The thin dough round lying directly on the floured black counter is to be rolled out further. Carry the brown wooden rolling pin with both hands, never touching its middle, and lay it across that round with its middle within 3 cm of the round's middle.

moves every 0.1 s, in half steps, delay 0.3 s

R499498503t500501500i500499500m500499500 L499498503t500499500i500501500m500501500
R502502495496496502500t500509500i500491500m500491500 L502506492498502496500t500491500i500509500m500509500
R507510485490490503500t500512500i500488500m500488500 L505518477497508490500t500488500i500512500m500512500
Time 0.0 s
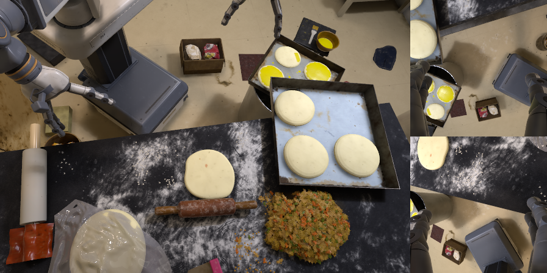C569 R437646318542589482415532458126t500425646i512574647m488574647e409603351 L543630385496596473401500515126t500575645i512426647m488426647e530583417

R514518472485482506500t500511500i500489500m500489500 L510528460494512485500t500489500i500511500m500511500
R519522464480478509500t500508499i500490499m500490499 L513536449493516479500t500492500i500511500m500511500
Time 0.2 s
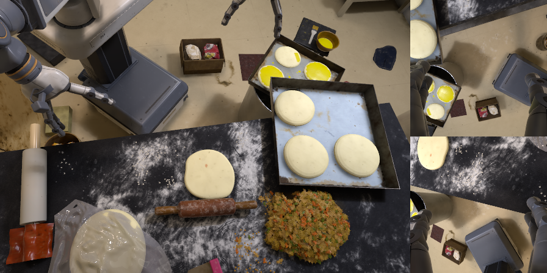C569 R437646318542589482415532458126t500426646i512573647m488573647e409603351 L544630385496596473401501515126t500574646i512427647m488427647e530583417

R522522461476476511500t500506500i500489500m500489500 L512538443492518477500t500493500i500511500m500511500
R522520461476474511500t500506500i500489500m500489500 L510534440491518475500t500494500i500511500m500511500
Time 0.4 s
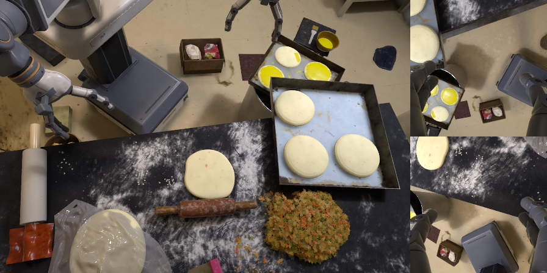C569 R438648315542589480417529453111t500435646i512563647m488563647e410604350 L544633381499596472402505519112t500565646i512436647m488436647e529584416

R524516461476474511500t500506500i500488500m500488500 L510530440489516476500t500494500i500511500m500511500
R527516462476476511500t500507500i500489500m500489500 L508528439489516476500t500494500i500511500m500511500
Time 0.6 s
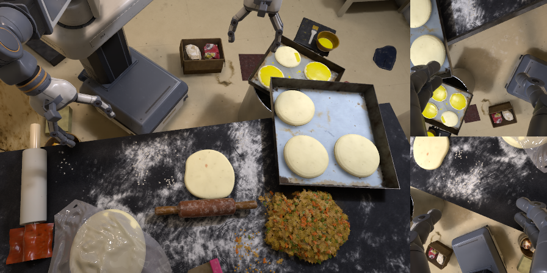C569 R441650311540588477420521444100t500440646i512557647m488557647e412606348 L546637375505595469404513525101t500560646i512442647m488442647e528588412

R528514464477476508500t500508500i500489500m500489500 L503526439492518477500t500493500i500511500m500511500
R530512463477474508500t500509500i500490500m500490500 L501526440492518477500t500492500i500511500m500511500
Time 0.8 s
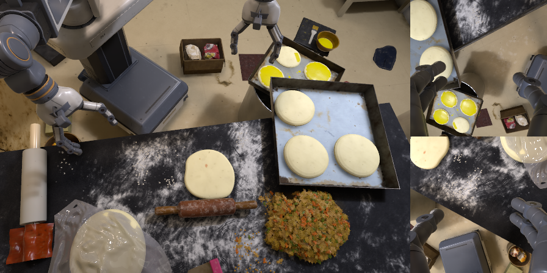C569 R443653306539588473426513434090t500443646i512551647m488551647e415608346 L548641368511593466407523530091t500557646i512449647m488449647e526592408

R533512464476474511500t500509500i500495500m500495500 L499524436489518476500t500491500i500505500m500505500
R534512466476476511500t500509500i500496500m500496500 L498522437491518475500t500491500i500504500m500504500
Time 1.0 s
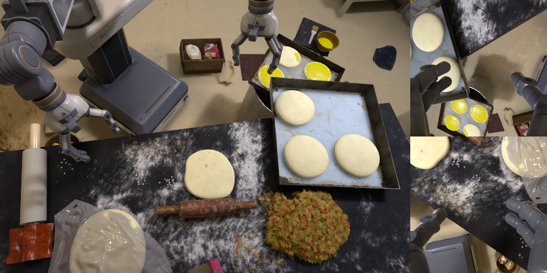C569 R446655302538587469432504427079t500447646i512544647m488544647e418610344 L548644361517591462412531535080t500553646i512456647m488456647e524596405

R534512466475476509500t500508500 L493520438491518475500t500491500
R536512466477474508500t500502499i500495499m500495499 L491522439489516476500t500499499i500504499m500504499
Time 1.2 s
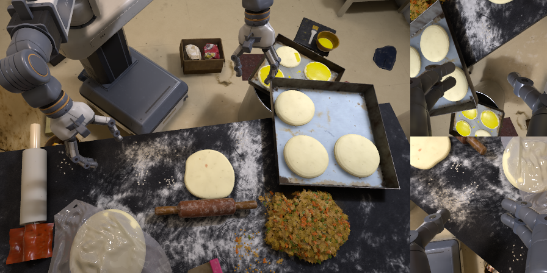C569 R450656297539586466439496421068t500453646i512538647m488538647e420612342 L549647354522588458417539540069t500548646i512462647m488462647e522600400

R537512468478474510500t500512498i500488498m500488498 L489522438490516478500t500489498i500512498m500512498
R538514470476476511500t500504500i500497500m500497500 L487522439492518477500t500497500i500502500m500502500
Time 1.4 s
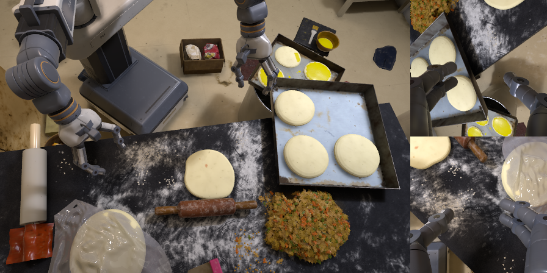C569 R453658293539584462447486416061t500458646i512537647m488537647e423613341 L549650347527585454424548544063t500543646i512463647m488463647e520604397

R542516472475476509500t500501501i500504501m500504501 L484524438491518475500t500487498i500506499m500506499
R542518472477474508500t500497501 L482526437489518476500t500501501i500494501m500494501
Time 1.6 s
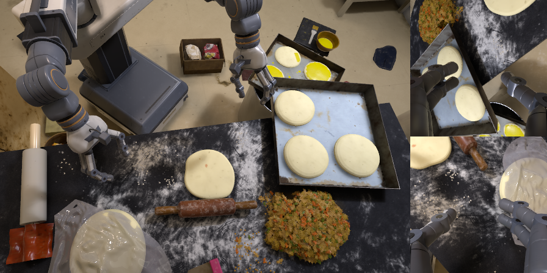C569 R458659290540582459456478413056t500460645i512534646m488534646e426616339 L548652340531580449431556547058t500540646i512465646m488465646e517608393

R545520473478474510500 L478528439490518478500
R546524475476474511500 L475530438492518477500
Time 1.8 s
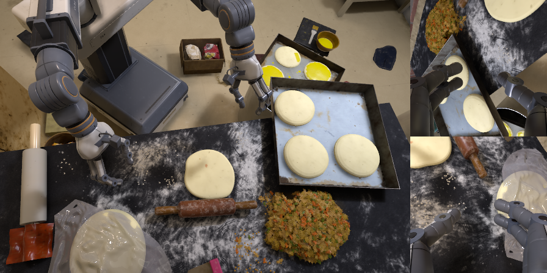C569 R462661286540580455465468412047t500466645i512530646m488530646e429618337 L547655333534576445440563550049t500535645i512470646m488470646e514612389

R548528479476474511500 L472534440492518477500t500503500
R548530480477476508500 L467536440490518478500
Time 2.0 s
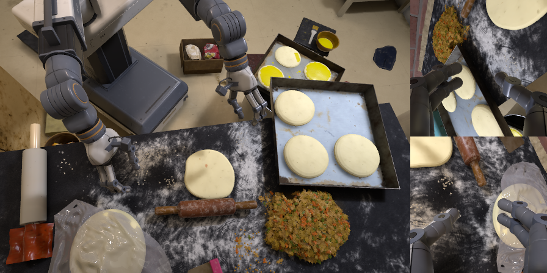C569 R467664283542577453475460412054t500464646i512535647m488535647e432621335 L545658326536571440449569551047t500533645i512468646m488468646e511617385

R545530482479478507500 L470536446490516478500
R541530487482480508500 L471534452491514480500
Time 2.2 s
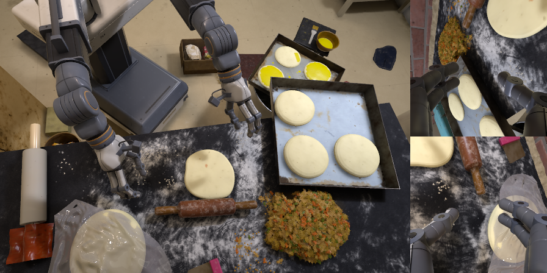C569 R472667280544575450485451414055t500463646i512535647m488535647e436624334 L542661319538566436458574552054t500536646i512465647m488465647e508623382

R531524490485484506500 L476528465494510485500
R524518494489488504500 L480520477497508490500
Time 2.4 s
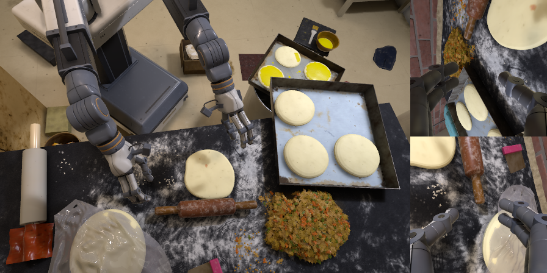C569 R477670277546572448494444417055t500463646i512535647m488536647e439628333 L539666312539561431468579552055t500537646i512465647m488465647e505629378

R512510498 L489510488497506495500
R504500503498498501500
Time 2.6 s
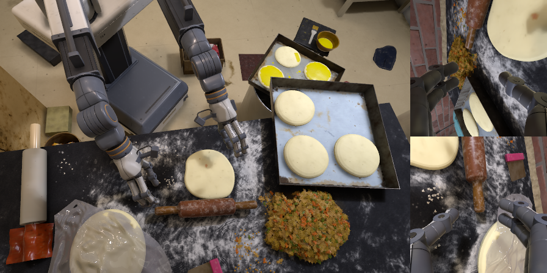C569 R482674276547570447502439421055t500463646i512536647m488536647e442632331 L536669307540556428476583551055t500537646i512465647m488465647e502635375

R499496503
hold
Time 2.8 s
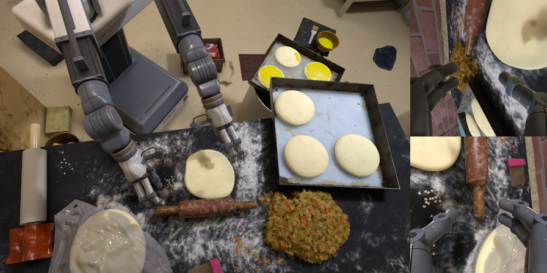C569 R484676275548569446506436423055t500463646i512536647m488536647e444635331 L534672304540555426480584551055t500537646i512465647m488465647e501638373

hold
hold
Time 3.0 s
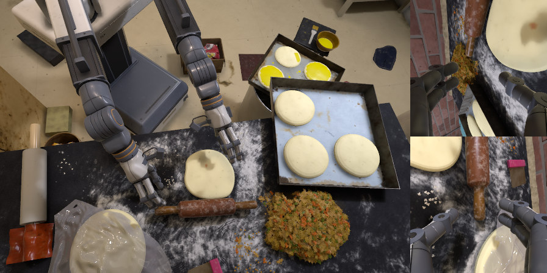C569 R484676275548569446506436423055t500463646i512536647m488536647e444635331 L534672304539554426481584551055t500537646i512465647m488465647e500639373

R499496503
R499494503 L500494504
R499492503
hold
R499496503
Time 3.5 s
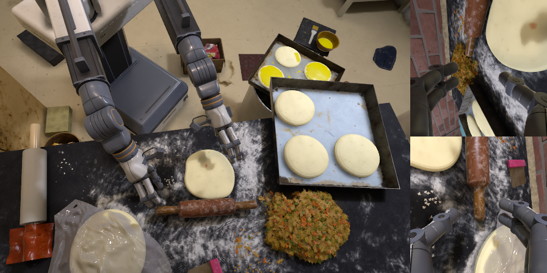C569 R484676275548569446506436423055t500463646i512536647m488536647e444635331 L534672304539554426481584551055t500537646i512465647m488465647e500639373

hold
R501500502t500503500i500497500m500497500
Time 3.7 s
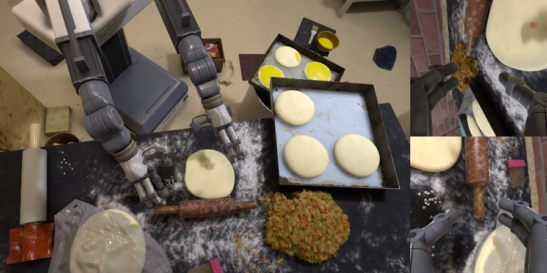C569 R484675275548569446506436423055t500463646i512536647m488536647e444635331 L534672304539554426481584551055t500537646i512465647m488465647e500639373

R508512489496502502500t500506499i500495499m500495499
R516528475496506505500t500503500i500496500m500496500
R522538470497506506500t500505500i500495500m500495500
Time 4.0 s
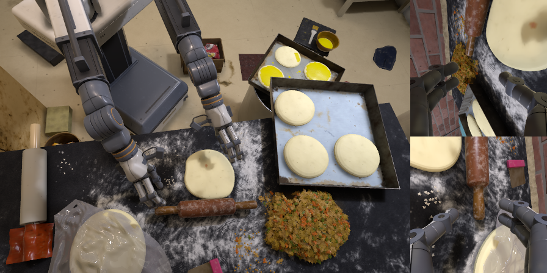C569 R484675275548569446506436423055t500463646i512535647m488535647e444635331 L534672304539554426481584551055t500537646i512465647m488465647e500639373

R522536470497504504500t500507499i500495499m500495499
R517528477t500503500i500497500m500497500
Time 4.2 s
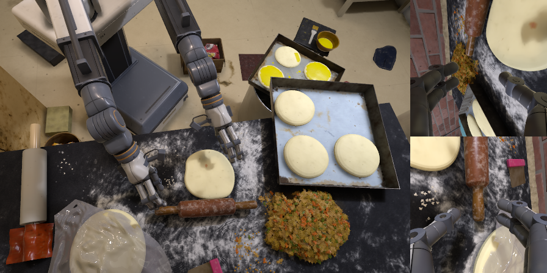C569 R485678273547569445506435424048t500467645i512532647m488532647e445636330 L534671304539554426481584551055t500537646i512465647m488465647e500639373

R512518484498502501500t500505499i500496499m500496499
R505510493t500511497i500490498m500490498
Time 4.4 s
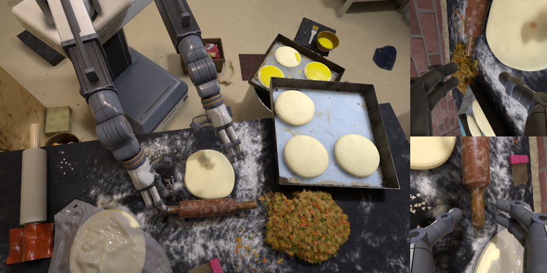C569 R488682269544569443506435425044t500469646i512530647m488530647e449639328 L534672304539554426481584551055t500537646i512465647m488465647e500639373

R502504499t500504500i500496500m500496500 L499496503
R499502503t500502501i500497501m500497501
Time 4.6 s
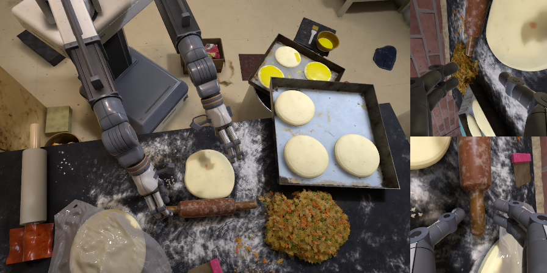C569 R489685267544569443505434425039t500472645i512528646m488528646e451642325 L534672304539554426481584551055t500537646i512465647m488465647e500639373

R499502503t500500501i500500501m500500501
Rt500510497i500492498m500492498
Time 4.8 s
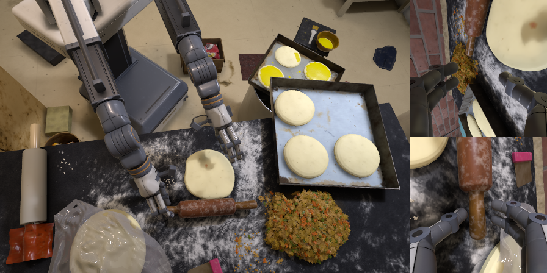C569 R490687266543569442505434425028t500478644i512523645m488523645e452644324 L534672304539554426481584551055t500537646i512465647m488465647e500639373

R500500500t500504500i500496500m500496500
R501502502i500497501m500497501
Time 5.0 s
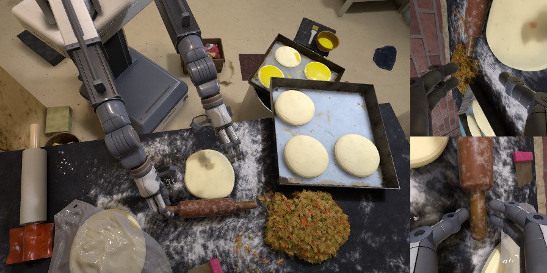C569 R490687266543569442505434425028t500477645i512523646m488523646e452644324 L534671304539554426481584551055t500537646i512465647m488465647e500639373

R499502503t500497501i500502501m500501500
R498500501504500500500t500507498i500494498m500493498
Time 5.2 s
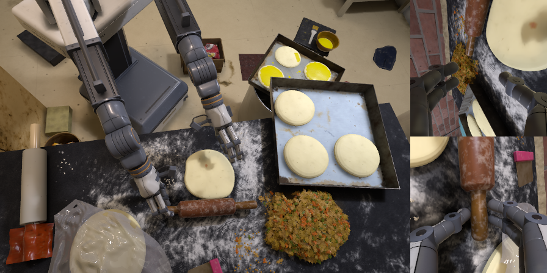C569 R490687266543569442505434425021t500482644i512519645m488520646e452645324 L534671304539554426481584551055t500537646i512465647m488465647e500639373

R495498498508500498500t500517493i500486495m500486495
R491500496516500496500t500522490i500482493m500481493
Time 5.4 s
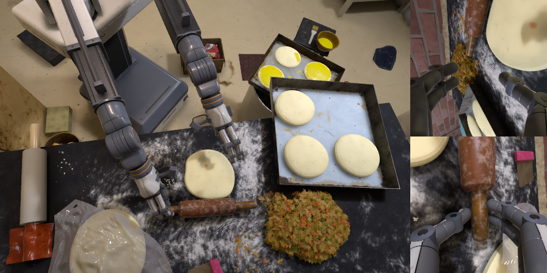C569 R490688266543569442505434425021t500481645i512519647m488521647e453645324 L534671304539554426481584551055t500537646i512465647m488465647e500639373

R485500494523498492500
R484502491526498488500t500521490i500481493m500481493
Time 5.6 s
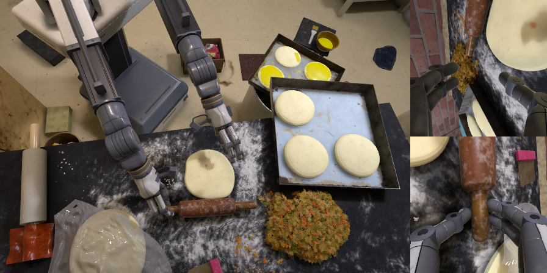C569 R490688266543570444505436424019t500483644i512519646m488520646e452645323 L534671304539554426481584551055t500537646i512465647m488465647e500639373

R485504493526498488500
R485504494521498488500
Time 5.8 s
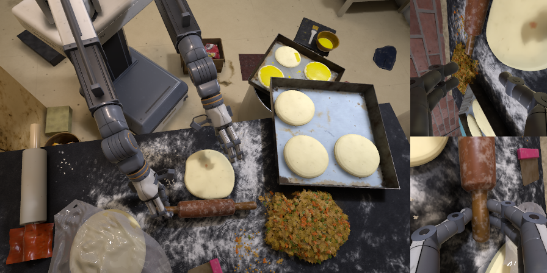C569 R489688265545573448504441420017t500485644i512518646m488519646e452644321 L534671304539554426481584551055t500537646i512465647m488465647e500639373

R489502497514500492500
R493500499507500496500
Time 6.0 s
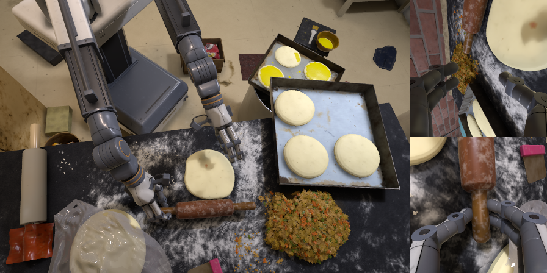C569 R488689264549575456502448414017t500485644i512518646m488519646e449643316 L534671304539554426481584551055t500537646i512465647m488465647e500639373

hold
hold
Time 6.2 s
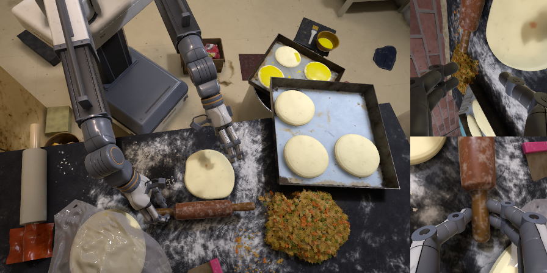C569 R487689264552576461501454411017t500485644i512518646m488519646e446643312 L534671304539554426481584551055t500537646i512465647m488465647e500639373

hold
R496502497500494500500
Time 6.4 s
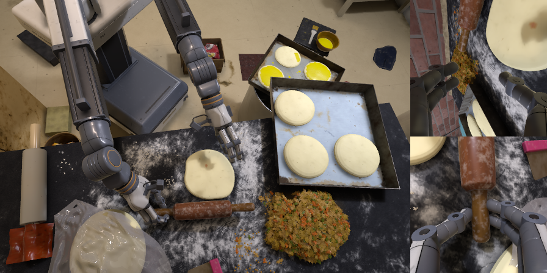C569 R487689264553576463500456410017t500485644i512518646m488519646e446643310 L534671304539554426481584551055t500537646i512465647m488465647e500639373

R495502496499488498500
R494502494496480497500
R495502491495474496500
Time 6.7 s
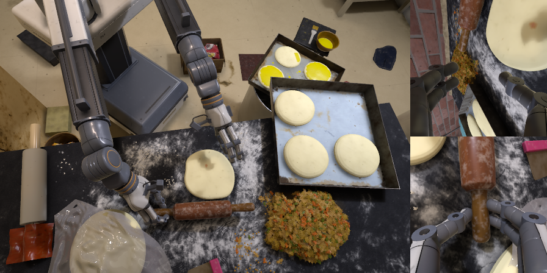C569 R487689264553576463500456410017t500485644i512518646m488519646e445643310 L534671304539554426481584551055t500537646i512465647m488465647e500639373

R497504490496470497500
R499504489496470497500
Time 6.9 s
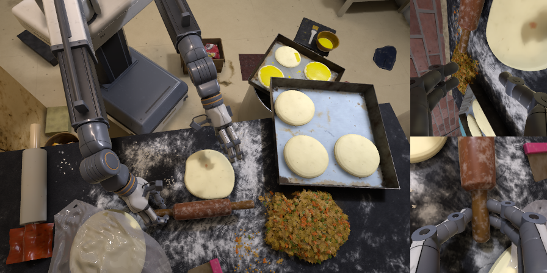C569 R486689263555576465504456410017t500485644i512518646m488519646e444643308 L534671304539554426481584551055t500537646i512465647m488465647e500639373

R500504488495470498500
R500504488495472498500
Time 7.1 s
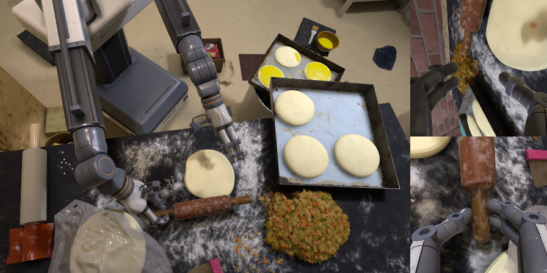C569 R486689262559574469512454412017t500485644i512518646m488519646e442644305 L534671304539554426481584551055t500537646i512465647m488465647e500639373

R501504490496472497500
R502504492496474497500
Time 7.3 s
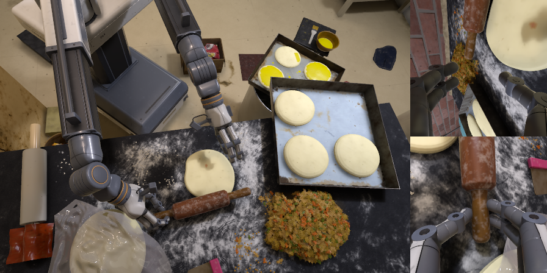C569 R486689261563573475521453414017t500485644i512518646m488519646e441644301 L534671304539554426481584551055t500537646i512465647m488465647e500639373

R502504492497480499500
R502504495497486499500
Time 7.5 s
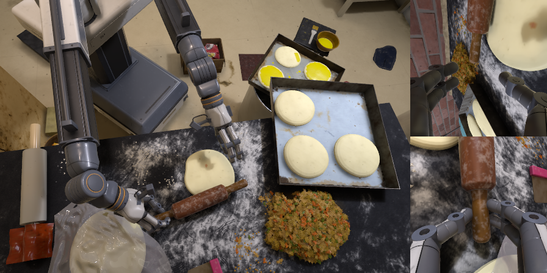C569 R487689260566572480529451418017t500485644i512518646m488519646e439645297 L534671304539554426481584551055t500537646i512465647m488465647e500639373

hold
hold
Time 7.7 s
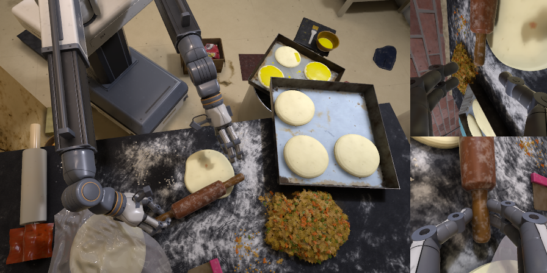C569 R487689259568572486536450422016t500485644i512518646m488519646e439645292 L534671304539554426481584551055t500537646i512465647m488465647e500639373

L506512485498502501500t500496500i500503500m500503500
L514528467499504503500t500495499i500504499m500504499
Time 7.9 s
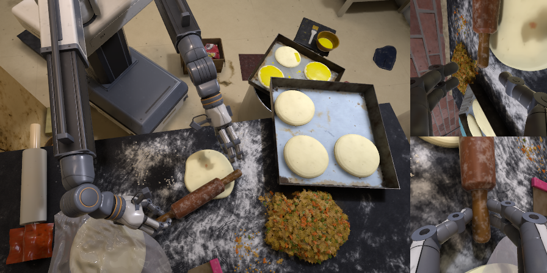C569 R487689259569571489540449424016t500485644i512518646m488519646e438646290 L534671305539554426481584551055t500537646i512465647m488465647e500639373

L518536458500506504500t500497500i500503500m500503500
L517534456t500495500i500505500m500505500
